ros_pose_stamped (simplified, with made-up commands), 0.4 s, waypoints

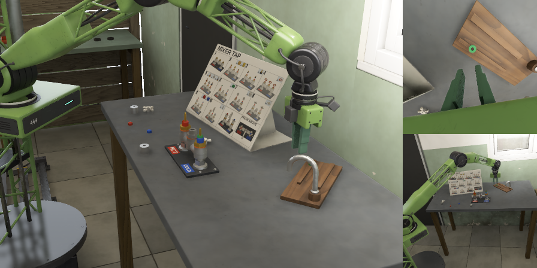R 1088 -117 57, -1 0 -100, 66 -75 0, 23. Base. Camera 1260 -1302 616, -32 86 -40, 93 35 0
pose: {position: {x: 1.0882, y: -0.1168, z: 0.0571}, orientation: {x: 0.935, y: 0.354, z: -0.004, w: 0.000}}
gripper: {position: 0.0235}
base: {forward: 0.0000, left: 0.0000, turn_left: 0.000}

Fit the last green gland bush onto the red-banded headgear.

pose: {position: {x: 1.1228, y: -0.1051, z: 0.0426}, orientation: {x: 0.935, y: 0.354, z: -0.001, w: 0.001}}
base: {forward: 0.0001, left: 0.0000, turn_left: 0.000}
